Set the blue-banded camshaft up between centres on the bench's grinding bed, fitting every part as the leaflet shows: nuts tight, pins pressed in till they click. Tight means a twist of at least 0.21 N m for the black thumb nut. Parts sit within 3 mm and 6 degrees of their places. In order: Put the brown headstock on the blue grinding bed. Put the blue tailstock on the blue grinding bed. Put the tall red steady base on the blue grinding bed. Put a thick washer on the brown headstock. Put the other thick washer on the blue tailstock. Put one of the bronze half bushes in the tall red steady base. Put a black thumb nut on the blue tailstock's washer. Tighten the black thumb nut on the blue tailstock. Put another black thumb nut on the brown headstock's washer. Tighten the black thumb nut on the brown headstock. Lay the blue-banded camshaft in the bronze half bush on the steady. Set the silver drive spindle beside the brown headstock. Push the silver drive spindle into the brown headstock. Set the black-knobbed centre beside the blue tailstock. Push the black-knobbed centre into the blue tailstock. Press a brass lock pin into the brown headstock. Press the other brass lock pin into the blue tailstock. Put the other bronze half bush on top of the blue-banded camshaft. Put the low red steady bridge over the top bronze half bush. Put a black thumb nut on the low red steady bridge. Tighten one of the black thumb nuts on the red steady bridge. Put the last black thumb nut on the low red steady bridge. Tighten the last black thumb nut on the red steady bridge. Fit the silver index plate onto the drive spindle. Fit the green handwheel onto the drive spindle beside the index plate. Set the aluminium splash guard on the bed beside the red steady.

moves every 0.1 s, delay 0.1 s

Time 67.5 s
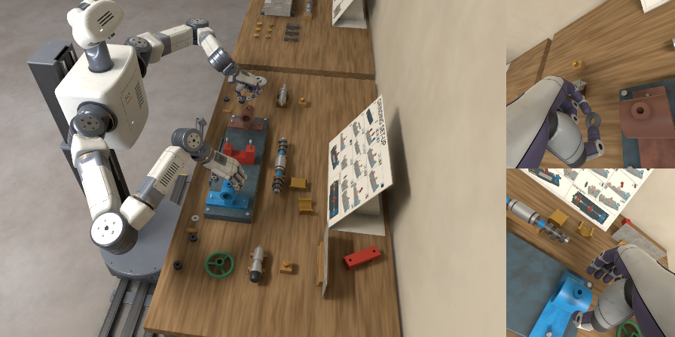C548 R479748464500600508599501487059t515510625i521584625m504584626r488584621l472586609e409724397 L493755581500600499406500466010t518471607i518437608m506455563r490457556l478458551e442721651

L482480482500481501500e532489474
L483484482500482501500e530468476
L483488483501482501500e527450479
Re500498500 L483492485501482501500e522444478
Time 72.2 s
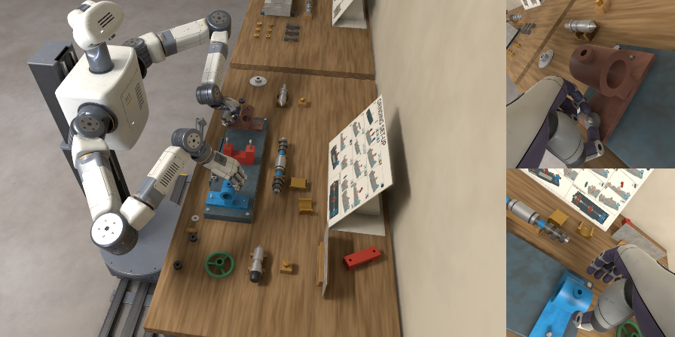C548 R479748464500600508599501487059t515510625i521584625m504584626r488584621l472586609e409724397 L477775567500600500439500421010t517471607i518436608m506455563r490457556l478458551e465700624

Lt499505501i499496499
Lt499507501i499493500m500500502r500501501l500501501
Lt500504500m500501506r500501502l501503503
Lm500502507r500502506l500501504
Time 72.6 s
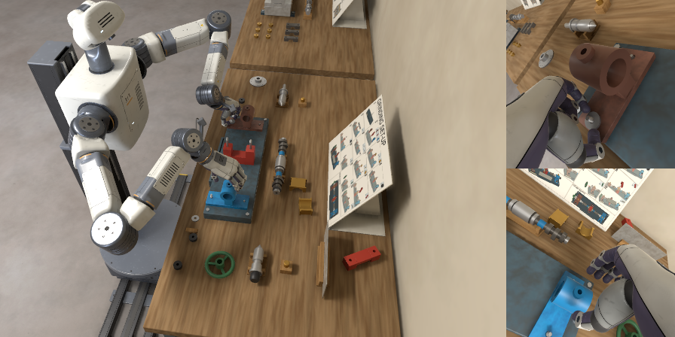C548 R479747464500600508599501487059t515510625i521584625m504584626r488584621l472586609e409724397 L477775567500600500439500421018t516477608i517431608m506455564r490457556l478459551e465700624

Lt501500499i500499500m500501507r500501504l500501503
Lm500500506r500503504l501500506
Lr500501505
L500496499
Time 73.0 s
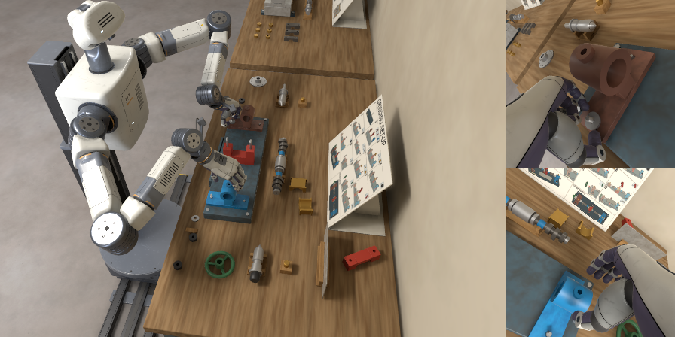C548 R479747464500600508599501487059t515510625i521584625m504584626r488584621l472586609e409724397 L477775567500600500439500421019t517477607i517429608m506457573r490460562l479461557e465700624

L500485500r500499503
L500474500e497480502
L501466500e495466501
L501464500e493463501
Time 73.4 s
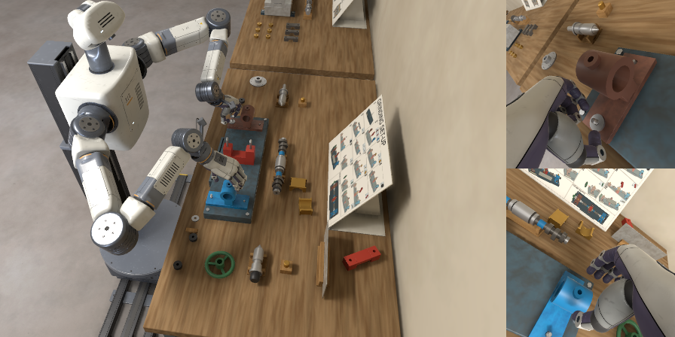C548 R479747465500600508599501487059t515510625i521584625m504584626r488584621l472586609e409723397 L477768567500600500439500421019t517477607i517429608m506457574r490460566l479461559e464693625

L500470500e492467500
L500478500m500500501e493474500
L500488500e496484499
hold
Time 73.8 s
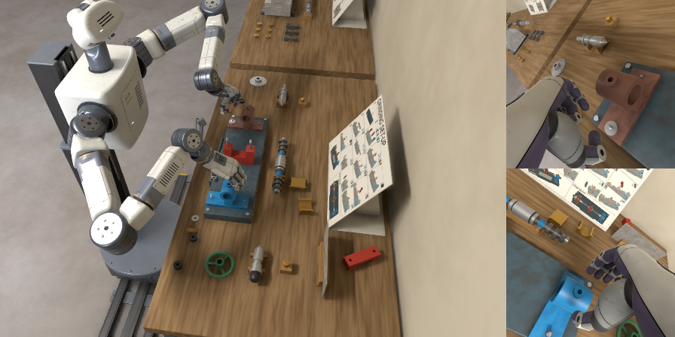C548 R479747464500600508599501487059t515510625i521584625m504584626r488584621l472586609e409724397 L477757567500600500439500421019t517477607i517429608m506457574r490460566l479461559e462683625

hold
hold
Ri500501500
Rt500496501i499505501m500490496r500496499
Rt500489501i497513501m500476485r500481492l502487500
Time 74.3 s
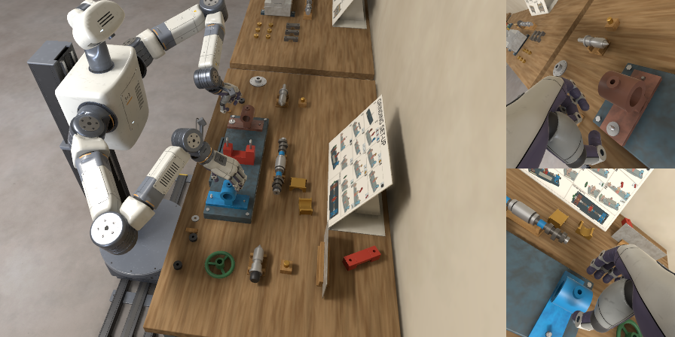C548 R479747464500600508599501487060t515509625i521585626m504582625r488583621l472586609e409724397 L477757567500600500439500421019t517477607i517429608m506457575r490460566l479461559e462683625

Rt500482499i495518499m501463463r501461472l505464490
Rt500483497i495516497m502472457r502462457l507454467
Rm501485470r502478458l504469454
Ri499503499m501496488r501494476l502489465
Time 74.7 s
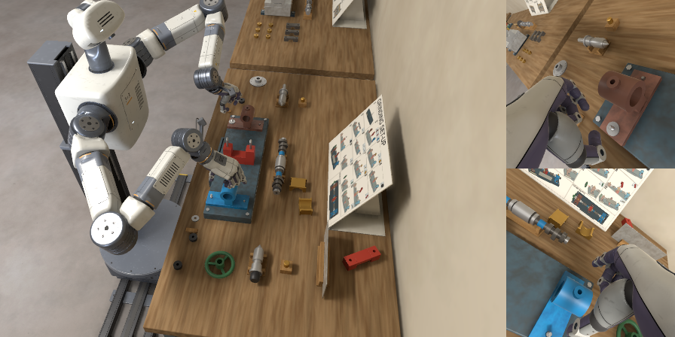C548 R479747464500600508599501487070t515490623i515605624m506544581r489540579l479538578e409724397 L477757567500600500439500421019t517477607i517429608m506457575r490460566l479461559e462683625

Rm500499494l500501482
Rt500499500r500500498l500501495
Rr500500498l500501497
Rr500500498
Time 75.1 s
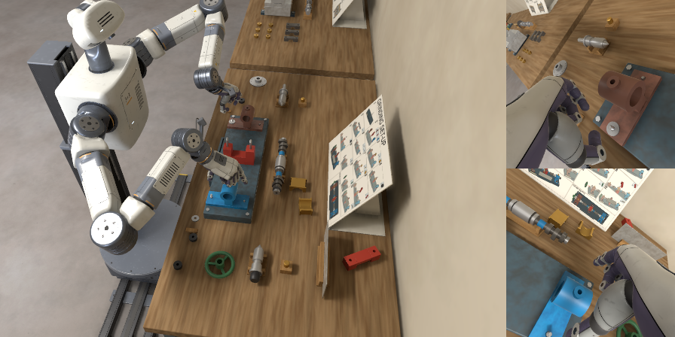C548 R479747464500600508599501487072t515488623i515605624m506543575r490540569l479539560e409724397 L477757567500600500439500421019t517477607i517429608m506457575r490460566l479461559e462683625

Rt500504502i500498501r500500496
R499492500t501516501i500489502
R498480499500502500500t500517498i500489501
R494477498500507500500i500487497
R488484496499513500500t500509491i500489491
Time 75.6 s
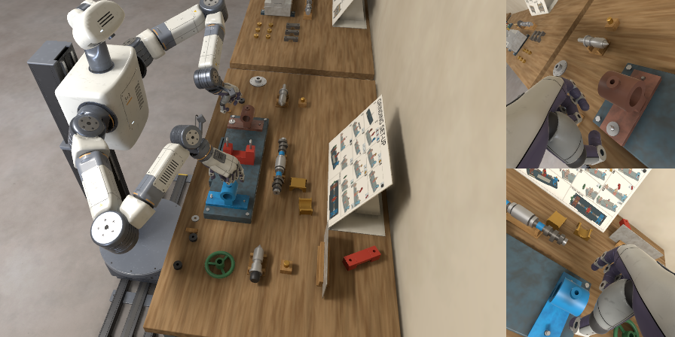C548 R478742464501600508599501484048t515505622i515592625m506543575r490540566l479539560e410722397 L477757567500600500439500421019t517477607i517429608m506457575r490460566l479461559e462683624

R483498494499517501500t501511485i501486483
R481510493498519501500t501511487i501489486
R481519492498519502500t501511491i501490491
R481524493498519502500t499504498i499501500
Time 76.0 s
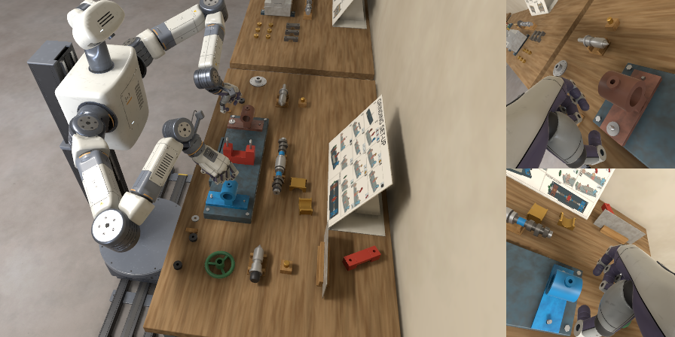C548 R471744461502600506592501461027t516518608i516576608m506543575r490540566l479539560e410722398 L477757567500600500439500421019t517477607i517429608m506457575r490460566l479461559e462683624

R482525493499520501500t500509497i501492497m500500498r500501499l500500499e498500499
R482525493499520501500t500503499i500495499m500500499r500501500l500499500e498492497
R481524492498520501500i501496499e500488497
R480525493498519502500i500499501m500500501r500500501e503491500
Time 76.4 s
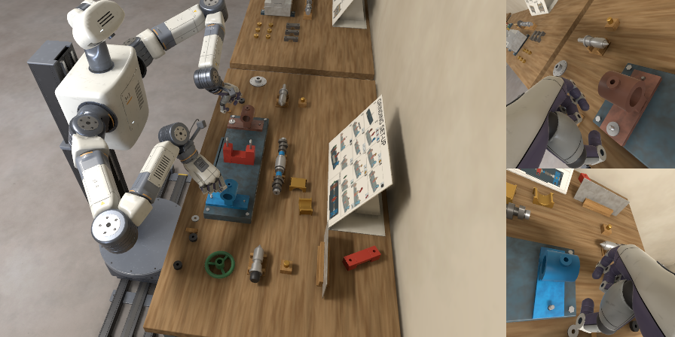C548 R463754458502600504578501438018t516524606i517570607m506543574r490541566l478539560e410720397 L477757567500600500439500421019t517477607i517429608m506457575r490460566l479461559e462682624

R481525493498519501500t501500501e505494502
R482525493499519501500t500505499i501492498m500500499r500500499l501501499e505494502
R482525493499519501500t500499500i500499500m500500499r500499500e506494502
R481524493499520501500t500499500i500501500m501500500l501500500e508495504
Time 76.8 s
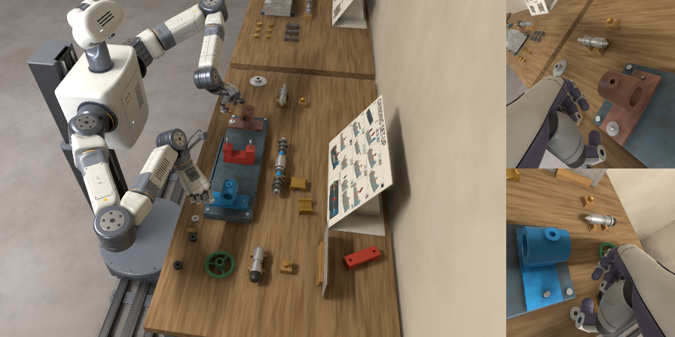C548 R456764456501600502560501420014t517526606i518566607m506543573r490540566l479539559e411718397 L477757567500600500439500421019t517477607i517429608m506457575r490460566l479461559e462683624

R482525493498519502500m500500501r500500501l500500501e510496505
R483526494499518502500e508497503
R488525495499513501500e508497505
R493523497499507500500e506498503
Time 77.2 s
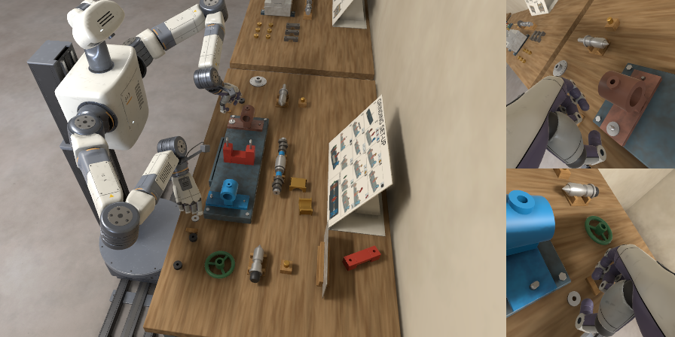C548 R450774453500600501539500408018t517523606i517569607m506543574r490540567l479539560e414717399 L477757567500600500439500421019t517477607i517429608m506457575r490460566l479461559e462682624

R498516499e505498502
R499509500e503497501
Re501498500
hold
